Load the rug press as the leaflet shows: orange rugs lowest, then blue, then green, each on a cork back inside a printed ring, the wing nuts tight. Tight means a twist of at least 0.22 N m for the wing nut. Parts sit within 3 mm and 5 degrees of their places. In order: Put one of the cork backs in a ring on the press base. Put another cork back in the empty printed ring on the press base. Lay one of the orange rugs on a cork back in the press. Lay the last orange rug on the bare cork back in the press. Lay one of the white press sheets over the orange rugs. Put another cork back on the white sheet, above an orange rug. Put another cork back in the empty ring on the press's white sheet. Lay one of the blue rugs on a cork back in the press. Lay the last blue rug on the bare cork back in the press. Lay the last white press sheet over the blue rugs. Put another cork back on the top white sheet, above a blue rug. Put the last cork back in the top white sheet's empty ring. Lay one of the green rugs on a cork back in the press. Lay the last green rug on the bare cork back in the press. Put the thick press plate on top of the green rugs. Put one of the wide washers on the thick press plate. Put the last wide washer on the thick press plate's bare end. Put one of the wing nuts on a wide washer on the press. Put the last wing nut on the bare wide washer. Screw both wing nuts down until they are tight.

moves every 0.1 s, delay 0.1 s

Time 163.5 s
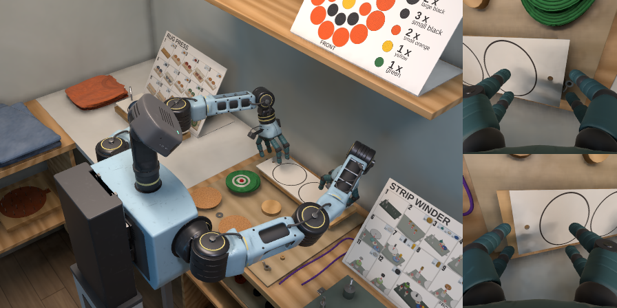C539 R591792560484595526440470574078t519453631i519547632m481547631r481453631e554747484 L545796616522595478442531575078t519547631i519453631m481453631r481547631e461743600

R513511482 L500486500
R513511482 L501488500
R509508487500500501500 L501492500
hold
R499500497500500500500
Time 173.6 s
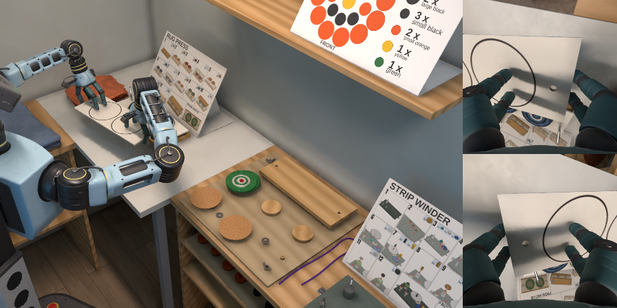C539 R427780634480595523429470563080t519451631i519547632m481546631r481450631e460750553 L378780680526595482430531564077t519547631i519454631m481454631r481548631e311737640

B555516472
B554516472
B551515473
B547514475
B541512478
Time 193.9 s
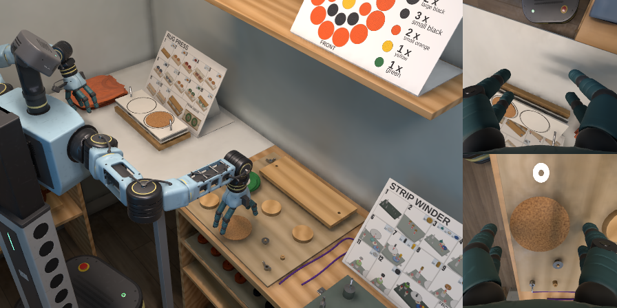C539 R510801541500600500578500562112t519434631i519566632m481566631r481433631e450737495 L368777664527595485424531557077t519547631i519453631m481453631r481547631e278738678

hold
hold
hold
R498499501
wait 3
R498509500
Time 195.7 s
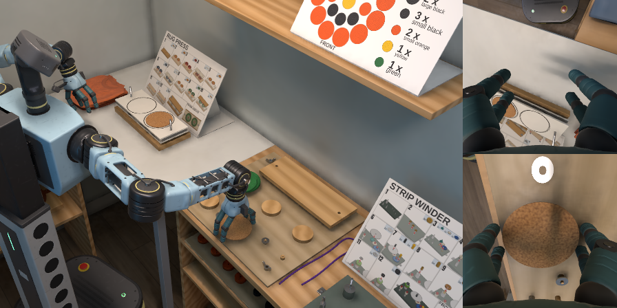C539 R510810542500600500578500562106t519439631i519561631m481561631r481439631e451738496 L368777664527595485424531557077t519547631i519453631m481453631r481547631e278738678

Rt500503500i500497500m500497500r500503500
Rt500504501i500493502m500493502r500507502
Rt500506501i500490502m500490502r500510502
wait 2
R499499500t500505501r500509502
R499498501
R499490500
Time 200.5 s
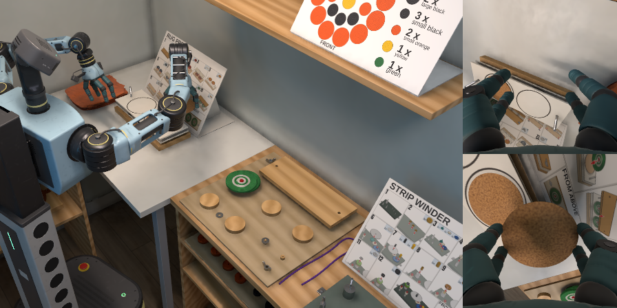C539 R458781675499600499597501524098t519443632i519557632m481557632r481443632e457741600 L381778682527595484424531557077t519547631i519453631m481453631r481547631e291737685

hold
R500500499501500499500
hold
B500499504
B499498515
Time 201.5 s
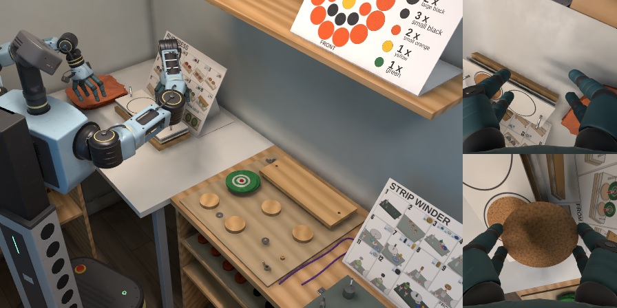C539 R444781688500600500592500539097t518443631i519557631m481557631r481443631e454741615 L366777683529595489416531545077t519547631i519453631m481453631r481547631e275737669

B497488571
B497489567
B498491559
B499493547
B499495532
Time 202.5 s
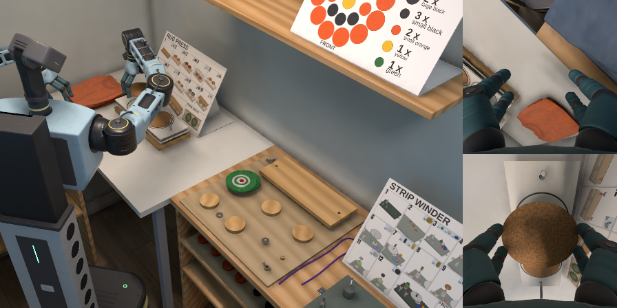C539 R413781704500600500578500563097t518444631i519557631m481557631r481443631e444741635 L340778678531595497407531520077t519547631i519453631m481453631r481547631e257737642

hold
hold
R502511498
R502522499
R503530499
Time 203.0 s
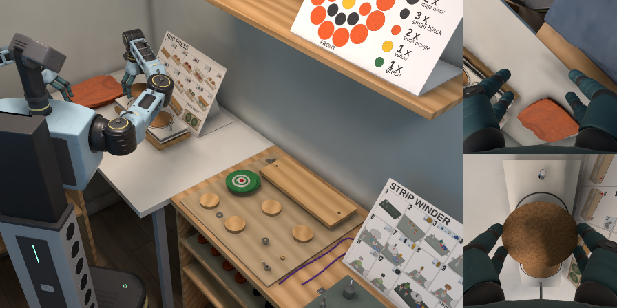C539 R414784704500600500578500563097t518444631i519557631m481557631r481443631e445743635 L340778678531595497407531520077t519547631i519453631m481453631r481547631e257737642

R503529499501501500500
R502520499
hold
hold
hold
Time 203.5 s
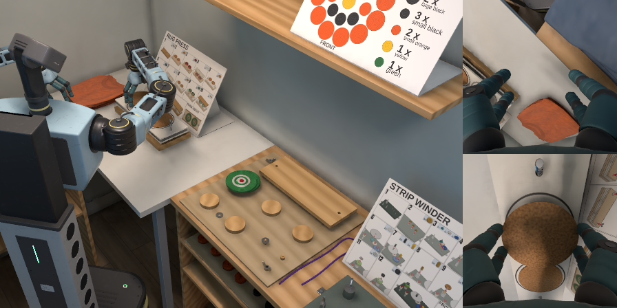C539 R414792704500600501578500562097t518444631i519557631m481557631r481443631e446747634 L340778678531595497407531520077t519547631i519453631m481453631r481547631e257737642

hold
R501500499
R501501499
R500506499
R500512499499499500500
R500516499
R500516499t500504501i500494502m500493502r500506501
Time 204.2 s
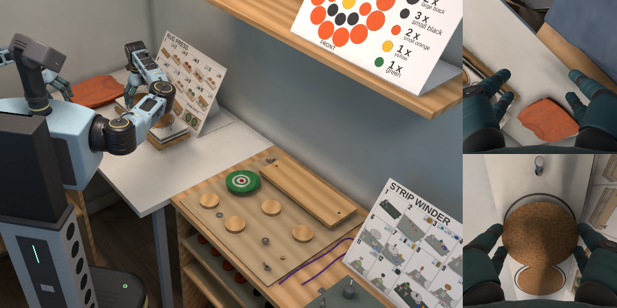C539 R414796704500600499578500563097t518444631i519557631m481557631r481443631e445749635 L340778678531595497407531520077t519547631i519453631m481453631r481547631e257737642

Rt500501500i500498500m500498500r500502500
R500505498t500499500i500501500m500501500r500499500
R501501498t500497500i500503500m500503500r500497500
Rt500495500i500505500m500505500r500495500
Rt500492500i500508500m500508500r500492500
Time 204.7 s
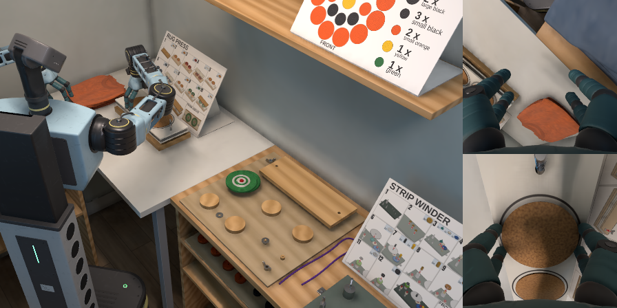C539 R414799704500600500578500563104t518440631i519560631m481560631r481440631e445750634 L340778678531595497407531520077t519547631i519453631m481453631r481547631e257737642

Ri500506500m500506500r500494500
hold
hold
R500497499
R500496499
R500496499
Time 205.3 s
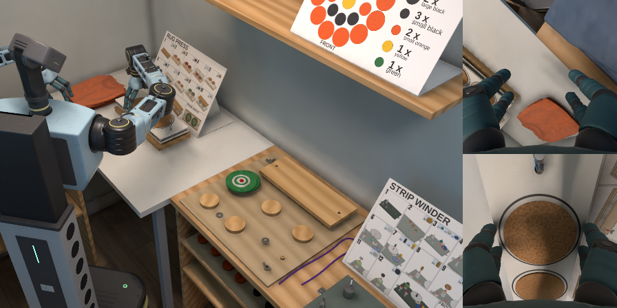C539 R414798704500600500578500563112t518434631i519566631m481567631r481434631e445750634 L340778678531595497407531520077t519547631i519453631m481453631r481547631e257737642

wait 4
R501499498
hold
hold
R501500498
hold
hold
hold
R501486498
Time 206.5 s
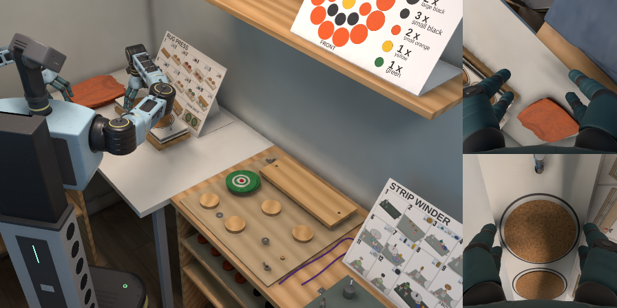C539 R414798704500600500578500563112t518434631i519566631m481567631r481434631e445750634 L340778678531595497407531520077t519547631i519453631m481453631r481547631e257737642

R503472495
R513460485500497500500
R524458473500493500500e533484486
R539469458500485500500
R549482447500478500500
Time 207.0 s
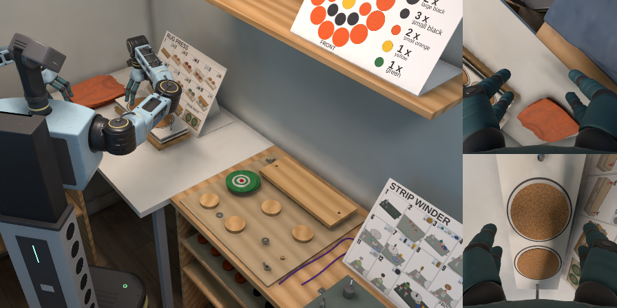C539 R421784697500600501573499569112t518434631i519566631m481567631r481434631e456745630 L340778678531595497407531520077t519547631i519453631m481453631r481547631e257737642

R555494439499474500500
R558498436498473500500
R558500435498474500500
R558500435498474500500
R558500435498475500500
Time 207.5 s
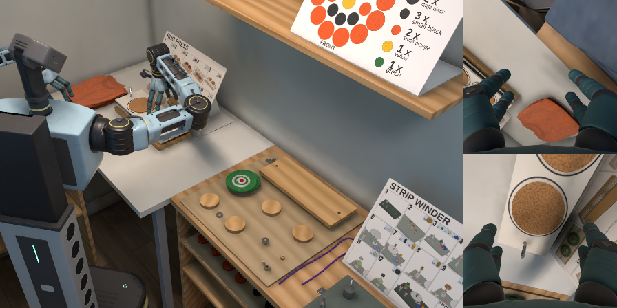C539 R445782671500600502541499591112t518434631i519566631m481567631r481434631e481747605 L340778678531595497407531520077t519547631i519453631m481453631r481547631e257737642

R558500435498475500500
R558500435498475500500
R558500435498474500500
R558499435498474500500
R558499435498475500500
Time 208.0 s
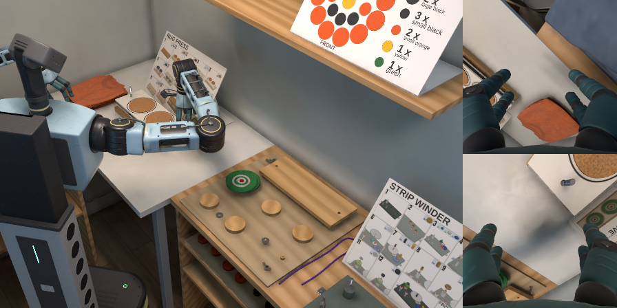C539 R470783643500600501504499600112t518434631i519566631m481567631r481434631e490743570 L340777678531595497407531520077t519547631i519453631m481453631r481547631e257737642

R557499435498475500500e490483427
R557499435499475500500e484487434
R557499436499475500500e479489438
R557500436499474500500e477491446
R557501436499473499500e477492456
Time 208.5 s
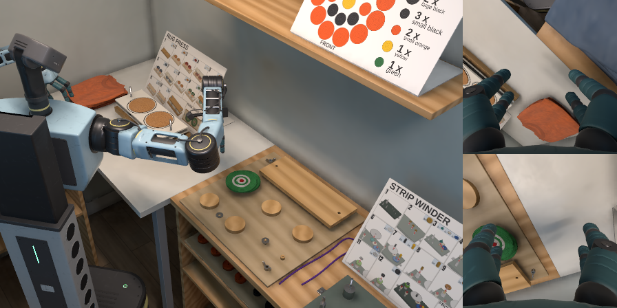C539 R495783616499600500467499595112t518434631i519566631m481567631r481434631e483737541 L340778677531595497407531520077t519547631i519453631m481453631r481547631e257738642

R554503439499473499500e479496464
R547517446499478499500
R538531456499484499500
R524539471
R512537485
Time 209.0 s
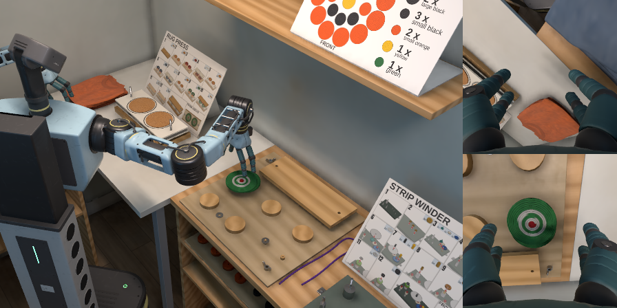C539 R514791595499600500441499581112t518434631i519566631m481567631r481434631e476736529 L340777677531595497407531520077t519547631i519453631m481453631r481547631e257737642

R504525494500499499500
hold
hold
hold
hold
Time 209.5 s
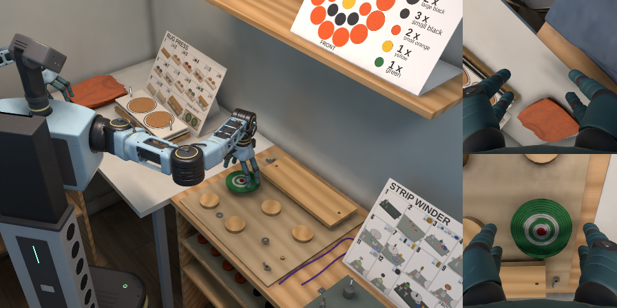C539 R515798593500600500440500580112t518434631i519566631m481567631r481434631e475736528 L340777678531595497407531520077t519547631i519453631m481453631r481547631e257737642

hold
R499499500
R498499501
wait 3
R498509499500499500500
R497519498500498500500
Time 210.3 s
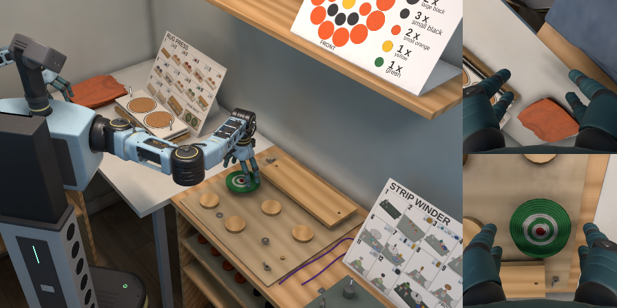C539 R515798594500600500440500580112t518434631i519566631m481567631r481434631e475736529 L340777678531595497407531520077t519547631i519453631m481453631r481547631e257737642

R497525498
R498524498500498499500
R499516499
hold
hold
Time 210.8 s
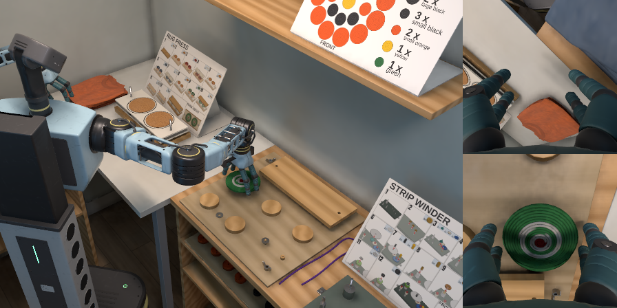C539 R515807593500600499438501579112t518434631i519566631m481567631r481434631e476736529 L340777678531595497407531520077t519547631i519453631m481453631r481547631e257737642

R499499499t500505500i500495500m500494500r500505500
hold
Ri500495500r500505500
Rt500504500i500496500m500495500r500505500
Rt500504500i500496500m500500501r500499500
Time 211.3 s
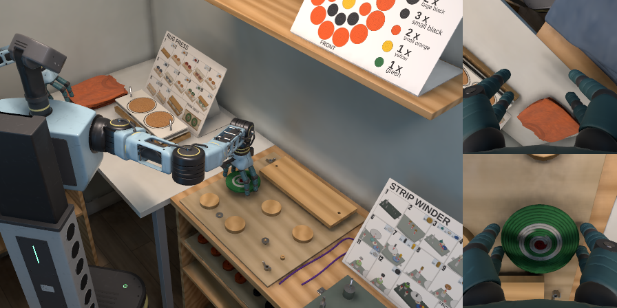C539 R515807593500600500438501579106t518439631i519561631m481562631r481438631e476736529 L340777678531595497407531520077t519547631i519453631m481453631r481547631e257737642

Rt500504500i500496500m500500501r500499501
Rt500501501i500497501m500494502r500505502
Rt500504501i500492502m500487502r500512502
Rt500505501i500490502m500486502r500514502
Ri500491502m500488502r500512502
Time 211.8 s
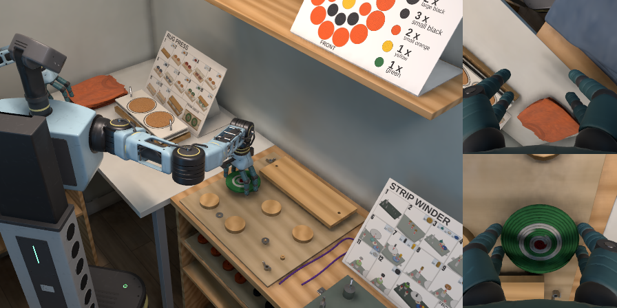C539 R515807593500600500438501579099t519442632i519557632m481560631r481439631e476736529 L340777678531595497407531520077t519547631i519453631m481453631r481547631e257737642

R499498499t500505501
R499491499
R499482499e498502497
R499476499
R499476500
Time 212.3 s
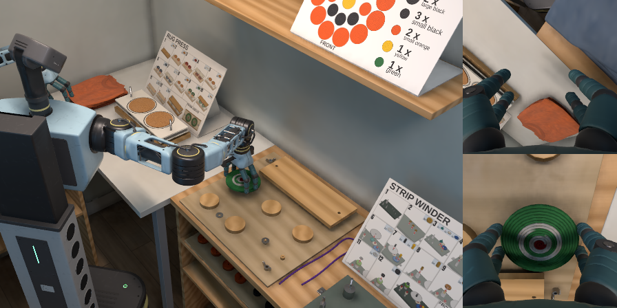C539 R515803593500600500438501579098t519443632i519557632m481560631r481439631e475736528 L340777678531595497407531520077t519547631i519453631m481453631r481547631e257737642

R499483500
hold
hold
hold
R499486499
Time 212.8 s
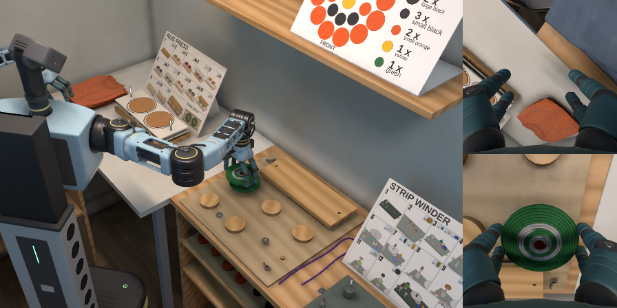C539 R514798593500600500438501579098t519443632i519557632m481560631r481439631e475736528 L340777678531595497407531520077t519547631i519453631m481453631r481547631e257737642

R497473501
R490460510
R481457520500502500500
R475467526500508501500
R472481529500515501500
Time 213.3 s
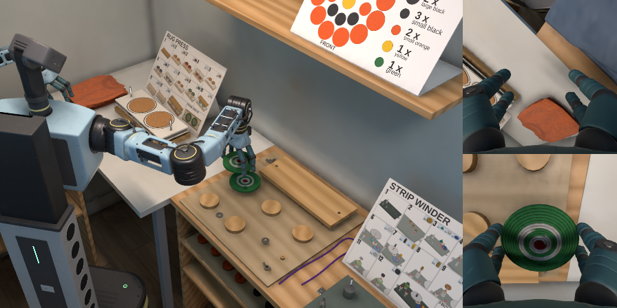C539 R510784599501600500441501580098t519443632i519557632m481560631r481439631e476735530 L340777678531595497407531520077t519547631i519453631m481453631r481547631e257737642

R467493535500520501500e514505520
R460498542500521500500
R455499548501521500500
R453499550501520500500
R453499550501520500500
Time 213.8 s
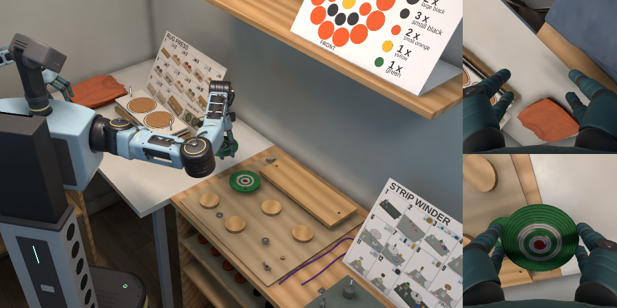C539 R495782615501600499465501594098t519443632i519557632m481560631r481439631e482736539 L340777678531595497407531520077t519547631i519453631m481453631r481547631e257737642

R453499550501520501500i500493501r500513502
R453499550501520501500
R452500550501520501500
R452500550501520500500
R453500550501520500500
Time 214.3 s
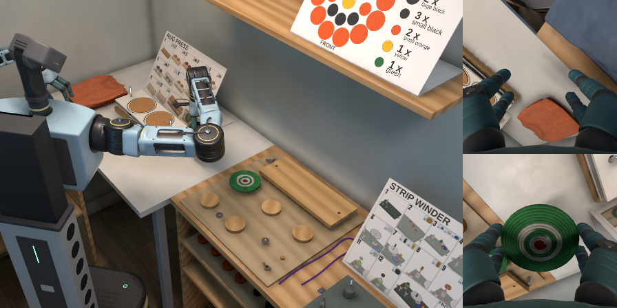C539 R473782639500600499498501600098t519443632i519557632m481560631r481440631e490742566 L340777678531595497407531520077t519547631i519453631m481453631r481547631e257737642

R453499550501520500500
R453499550501520501500
R453499550501520500500e484506566
R452499550501520500500
R453499550501520500500
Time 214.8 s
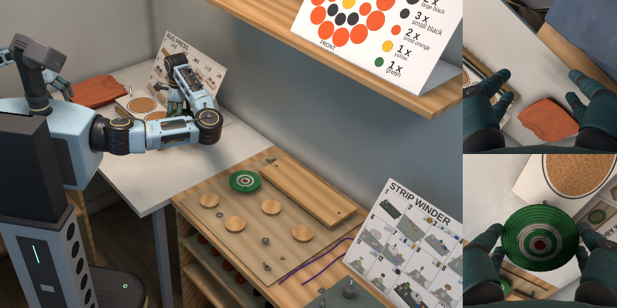C539 R456782659500600499525501597098t519443632i519557632m481560631r481440631e487746589 L340778678531595497407531520077t519547631i519453631m481453631r481547631e257737642

R453499550501520500500
R453500550501520500500
R453500550502520500500
R454500550502521500500
R454499549502521500500
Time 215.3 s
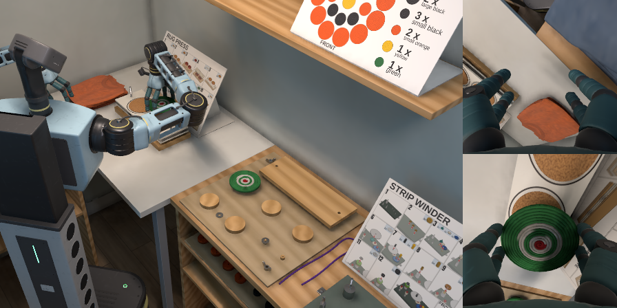C539 R433782683499600499556502583098t519443632i519557632m481560631r481440631e469747619 L340778678531595497407531520077t519547631i519453631m481453631r481547631e257738642

R457500546502521499500
R461502542502520499500
R465508537502517500500
R470515532502513500500
R479524523
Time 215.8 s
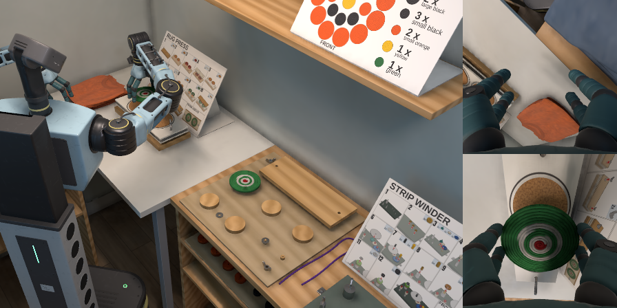C539 R416784702499600499577501564098t519443632i519557632m481560631r481440631e448745634 L340778678531595497407531520077t519547631i519453631m481453631r481547631e257738642

R489528513
R497522505
hold
R501503499
Rt499504501m500488503r500513503
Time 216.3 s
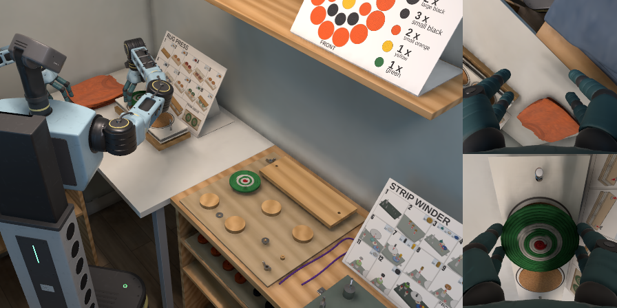C539 R413792705500600500578500562098t519443632i519557632m481560631r481440631e443748635 L340778678531595497407531520077t519547631i519453631m481453631r481547631e257738642

hold
hold
hold
R502500498
Re500495501
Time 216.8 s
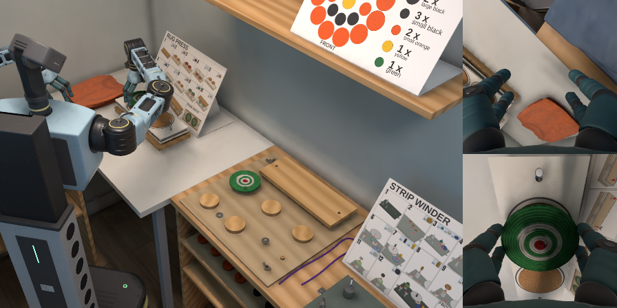C539 R413792706500600500578500562098t518443632i519557632m481560631r481440631e443748635 L340778678531595497407531520077t519547631i519453631m481453631r481547631e257738642

hold
hold
R501499498
hold
hold
R500506498
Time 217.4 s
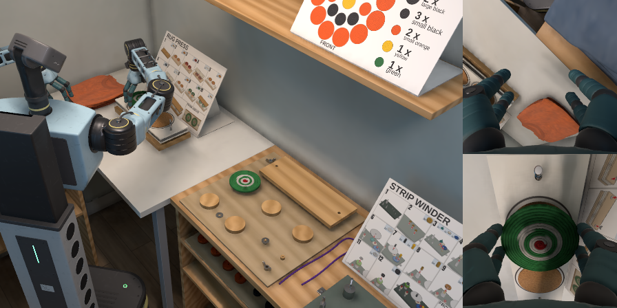C539 R414792705500600500578500562098t518443632i519557632m481560631r481440631e444746635 L340778678531595497407531520077t519547631i519453631m481453631r481547631e257737642

R500512498
R500517498
R500516498t500503501i500495501m500491502r500510503
R500510498t500501500i500498500m500497501r500503501
R500504498t500499500i500501500m500501500r500499500
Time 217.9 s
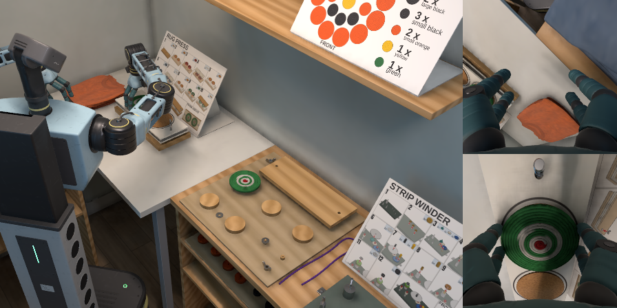C539 R414798705500600500578500562099t518443632i519557632m481561631r481439631e444749635 L340778678531595497407531520077t519547631i519453631m481453631r481547631e257737642

Rt500497500i500503500m500503500r500497500
Rt500495500i500505500m500504500r500495500
Rt500493500i500507500m500504500r500495500
Rr500497500
hold
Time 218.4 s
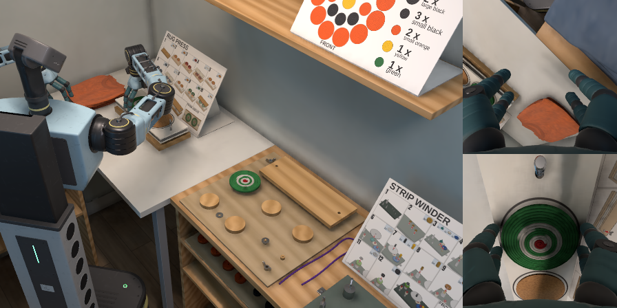C539 R414799705500600500578500562112t518435632i519565631m481566631r481433631e444750635 L340778678531595497407531520077t519547631i519453631m481453631r481547631e257737642

hold
R500498499r500501500
R500496499
Rt500500499
R501497498
hold
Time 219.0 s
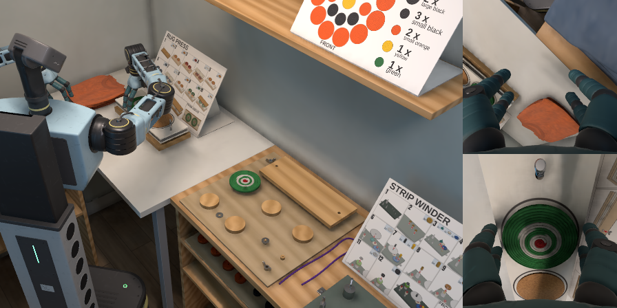C539 R413798705500600500578500562112t518434631i519566631m481566631r481434631e444749635 L340778678531595497407531520077t519547631i519453631m481453631r481547631e257737642

hold
hold
R501487498
R503474496
R511461488500498500500
R522458477500495500500
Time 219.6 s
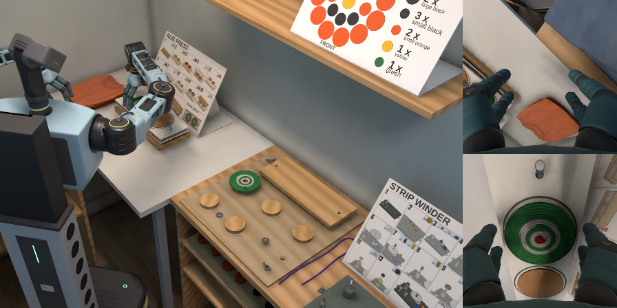C539 R414792705500600500578500563112t518434631i519566631m481566631r481434631e446746634 L340778678531595497407531520077t519547631i519453631m481453631r481547631e257737642

R535468464499485500500
R544482454499476500500
R552494447499471500500
R555498443499470500500e558504450
R557500441498471500500
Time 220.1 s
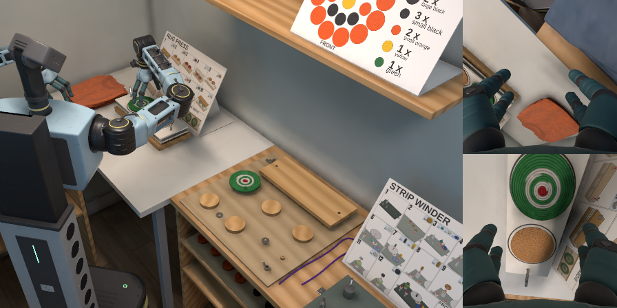C539 R430782688500600501558499582112t518434631i519566631m481566631r481434631e469747620 L340778678531595497407531520077t519547631i519453631m481453631r481547631e257737642

R557500439498471500500
R557500439498471500500
R558500439498471500500
R558500440498472500500
R557500440498472500500
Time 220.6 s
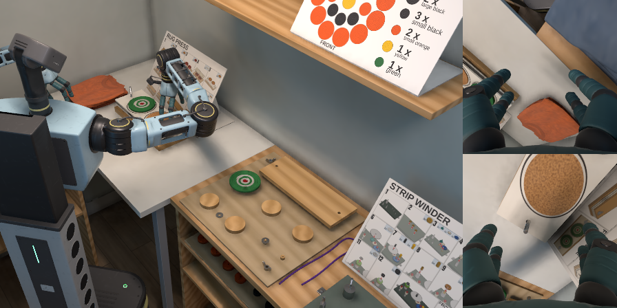C539 R455782662500600501518499598112t518434631i519566631m481566631r481434631e487746591 L340777678531595497407531520077t519547631i519453631m481453631r481547631e257737642

R557500440498472500500
R557500440499471500500
R557500440499471500500
R557499439499471500500
R557499439499472499500e487485437
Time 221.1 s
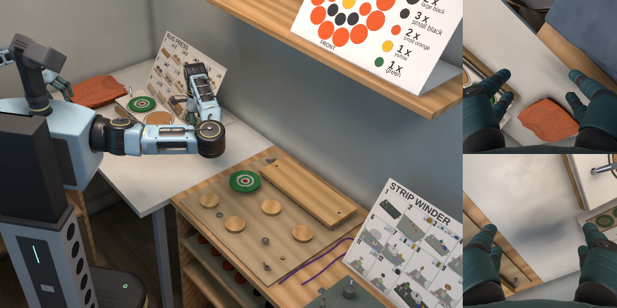C539 R480783637499600501475499597112t518434631i519566631m481566631r481434631e489740559 L340777678531595497407531520077t519547631i519453631m481453631r481547631e257737642

R557499439499472499500e484490445
R556500440499472499500e482492452
R556500441499471500500
R552502444499469500500
R548506449499468499500
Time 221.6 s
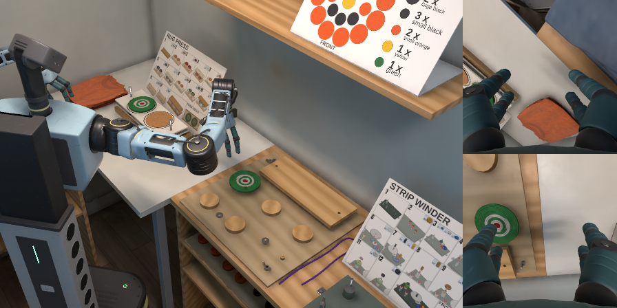C539 R504782612499600501437499578112t518434631i519566631m481566631r481434631e481736537 L340777678531595497407531520077t519547631i519453631m481453631r481547631e257737642

R540522457499477499500
R531538465
R519545477499496499500
R509540488
R503525495
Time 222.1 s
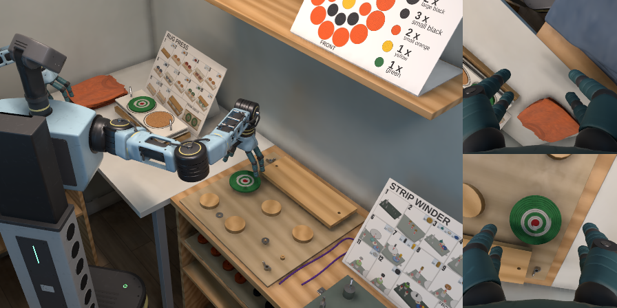C539 R518795597499600500420499560112t518434631i519566631m481566631r481434631e478735532 L340777678531595497407531520077t519547631i519453631m481453631r481547631e257737642

R500511498
hold
hold
hold
hold
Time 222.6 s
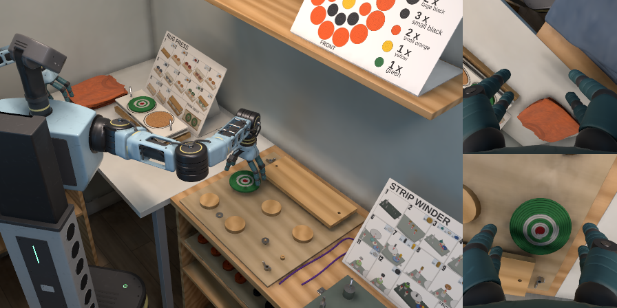C539 R519800596500600499420500560112t518434631i519566631m481566631r481434631e478735532 L340777678531595497407531520077t519547631i519453631m481453631r481547631e257737642

hold
R498499500
hold
R498499500
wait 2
R499509500e500505499
R500518501501500499500
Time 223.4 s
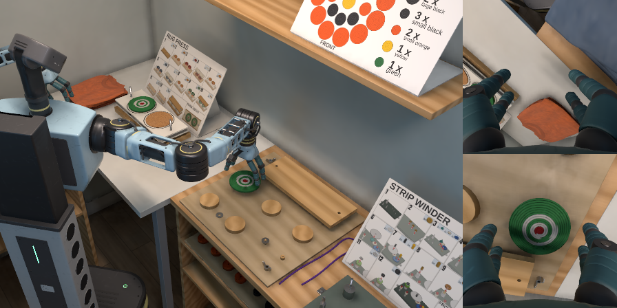C539 R519800596500600499420500560112t518434631i519566631m481566631r481434631e478735532 L340777678531595497407531520077t519547631i519453631m481453631r481547631e257737642

R500525501
R500524500
R499516499
hold
R499501499
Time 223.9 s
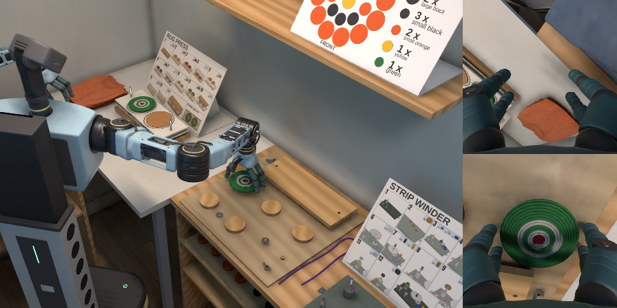C539 R519809597500600500420500560112t518434631i519566631m481566631r481434631e479737533 L340777678531595497407531520077t519547631i519453631m481453631r481547631e257737642

Rt500506500i500495499m500495500r500506500
Ri500495499
Rt500506500i500496500m500495500
Rt500505500i500495500m500495500r500505500
Rt500502500i500495500m500495500r500504500
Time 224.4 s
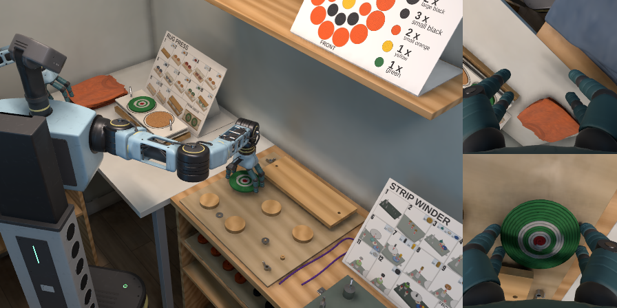C539 R519809597500600500420500560103t518441630i519561631m481561631r481441631e479737533 L340777678531595497407531520077t519547631i519453631m481453631r481547631e257737642

Rt500503501i500494501m500495501r500505501
Rt500507502i500490503m500490503r500510503
Rt500509502i500489503m500489503r500512503
hold
R499499499
R498498498r500510502
R499491498m500489503
R499482499
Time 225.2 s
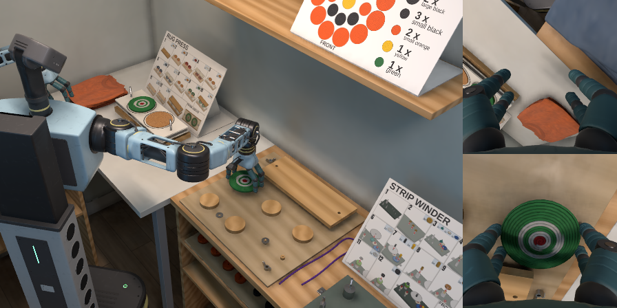C539 R519809597500600500420500560101t518442631i519560631m481560631r481442631e479737533 L340777678531595497407531520077t519547631i519453631m481453631r481547631e257737642

R499476500
R499476500
R499483500
hold
hold
